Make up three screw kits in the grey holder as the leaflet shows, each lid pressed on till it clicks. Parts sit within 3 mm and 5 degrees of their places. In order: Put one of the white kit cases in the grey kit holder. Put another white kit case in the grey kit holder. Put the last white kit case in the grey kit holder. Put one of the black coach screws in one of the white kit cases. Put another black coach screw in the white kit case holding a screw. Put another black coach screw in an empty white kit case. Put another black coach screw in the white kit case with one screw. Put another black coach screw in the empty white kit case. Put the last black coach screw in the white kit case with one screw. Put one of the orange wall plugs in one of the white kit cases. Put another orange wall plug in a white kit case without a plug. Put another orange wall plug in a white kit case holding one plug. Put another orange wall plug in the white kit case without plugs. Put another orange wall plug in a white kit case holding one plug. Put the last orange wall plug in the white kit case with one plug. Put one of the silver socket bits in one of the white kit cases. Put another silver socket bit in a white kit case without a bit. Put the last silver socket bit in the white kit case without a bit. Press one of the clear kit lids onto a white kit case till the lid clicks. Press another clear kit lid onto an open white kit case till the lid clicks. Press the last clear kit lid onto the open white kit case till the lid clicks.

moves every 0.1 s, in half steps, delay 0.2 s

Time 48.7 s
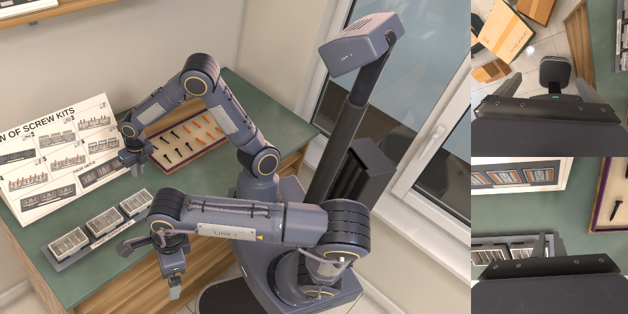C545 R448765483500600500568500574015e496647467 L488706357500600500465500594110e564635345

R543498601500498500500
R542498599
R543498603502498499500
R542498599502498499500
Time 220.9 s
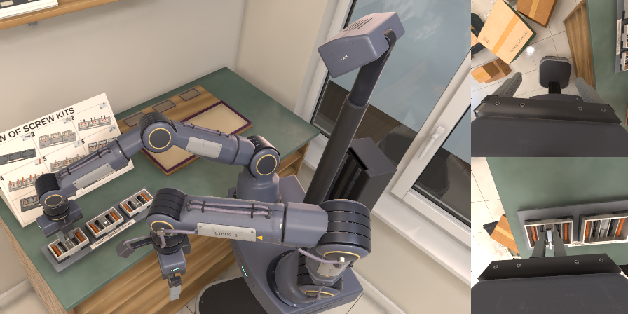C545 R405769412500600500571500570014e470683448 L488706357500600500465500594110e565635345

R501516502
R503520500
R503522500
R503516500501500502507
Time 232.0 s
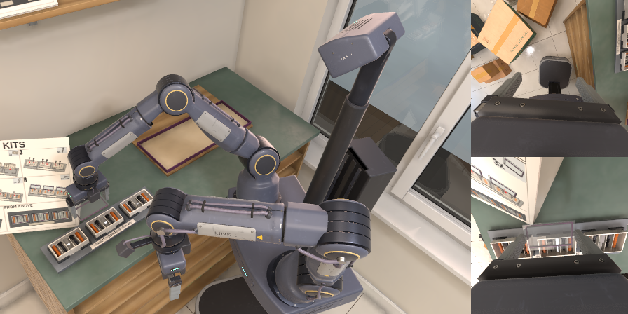C545 R416764436493600507571500571100e479663462 L488706357500600500465500594110e564635345

R470512417
R479518440
R488518466
R497510487
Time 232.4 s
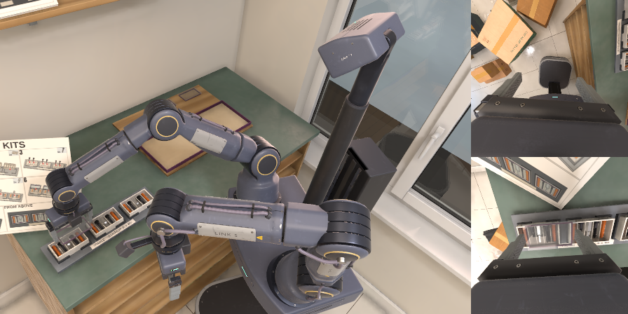C545 R408765416493600507571500571100e474674448 L488706357500600500465500594110e565635345

hold
hold
R501498502
hold
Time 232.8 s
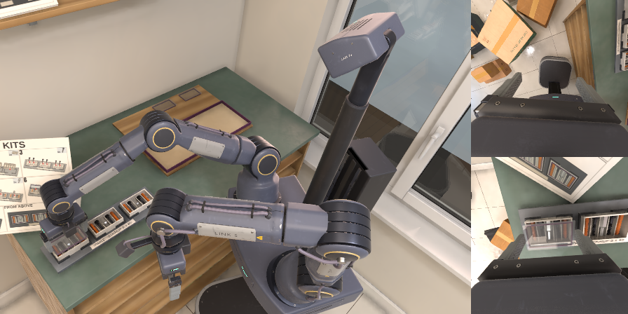C545 R407768411493600507571500571100e472678445 L488706357500600500465500594110e565635345

R500502503
R500506503500498500500
R500510503
R500510500
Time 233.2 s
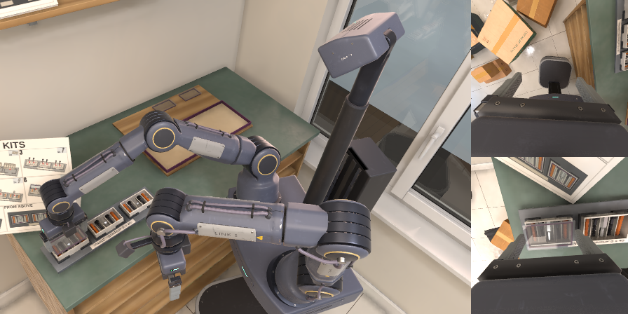C545 R406769411493600507570500571100e472679445 L488706357500600500465500594110e565635345

R503510500
R503506500
hold
hold
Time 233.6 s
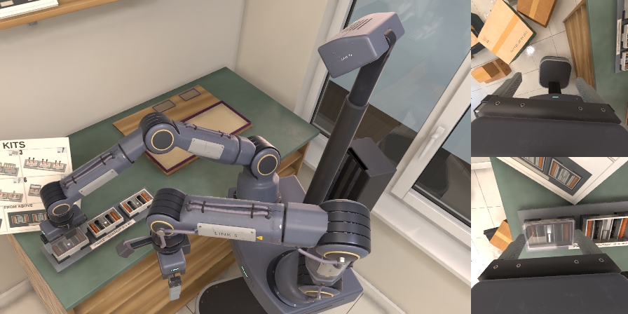C545 R406771411493600507570500571100e472680444 L488706357500600500465500594110e565635345

R503498500
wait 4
R502500503
hold
R501498502
hold
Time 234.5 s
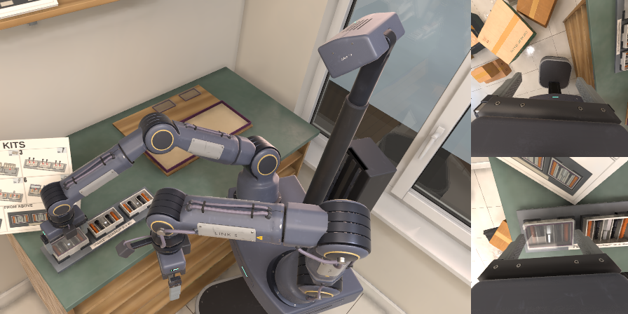C545 R406772411493600507570500572100e472680444 L488706357500600500465500594110e565635345

hold
R503508500e492512503
R501516502
R501524502
R502530503502500499500
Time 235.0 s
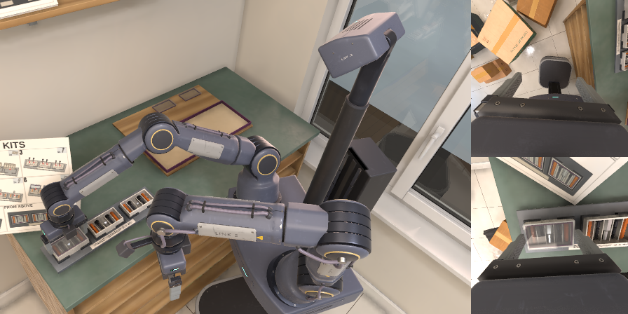C545 R406772411493600507570500572100e471681445 L488706357500600500465500594110e565635345

R502530503
hold
R501516502
R501504502
R501496502
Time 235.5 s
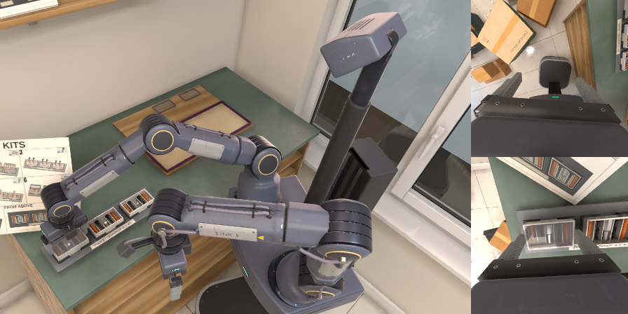C545 R406772411493599507570500571100e471682445 L488706357500600500465500594110e564635345

R504490502
R504488502
hold
hold
